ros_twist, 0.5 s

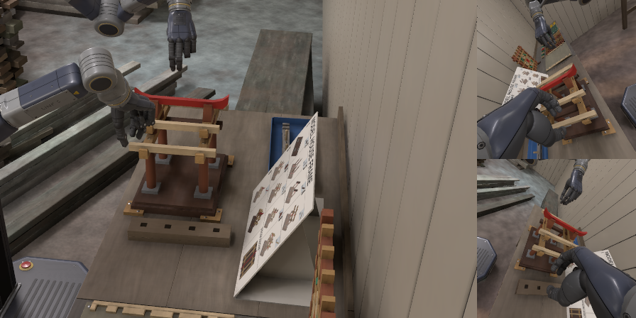R 452 -250 288, 0 -1 -100, 34 94 -1, 28, tips 15 25 124, 24 68 125, 6 68 125, -10 40 66, -22 39 60. L 479 148 298, 1 -1 -100, -22 98 -1, 28, tips 15 -25 125, 24 -68 125, 7 -68 126, -10 -40 66, -21 -39 59. Base. Camera 811 -1498 1026, -8 85 -52, 99 11 3

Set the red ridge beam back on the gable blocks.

right_twist: {linear: {x: 0.000, y: 0.001, z: 0.000}, angular: {x: 0.00, y: 0.00, z: 0.00}}
right_gripper: {position: 0.028}
right_thumb: {thumb_x: 0.000, thumb_y: 0.000, thumb_z: 0.000}
right_index: {index_x: 0.000, index_y: 0.000, index_z: 0.000}
right_middle: {middle_x: 0.000, middle_y: 0.000, middle_z: 0.000}
right_ring: {ring_x: 0.000, ring_y: 0.000, ring_z: 0.000}
right_little: {little_x: 0.000, little_y: 0.000, little_z: 0.000}
left_twist: {linear: {x: -0.052, y: 0.184, z: -0.019}, angular: {x: 0.01, y: 0.01, z: 0.26}}
left_gripper: {position: 0.027}
left_thumb: {thumb_x: 0.000, thumb_y: 0.000, thumb_z: 0.000}
left_index: {index_x: 0.000, index_y: 0.000, index_z: 0.000}
left_middle: {middle_x: 0.000, middle_y: 0.000, middle_z: 0.000}
left_ring: {ring_x: 0.000, ring_y: 0.000, ring_z: 0.000}
left_little: {little_x: 0.000, little_y: 0.000, little_z: 0.000}
cmd_vel: {linear: {x: 0.000, y: 0.000}, angular: {z: 0.000}}
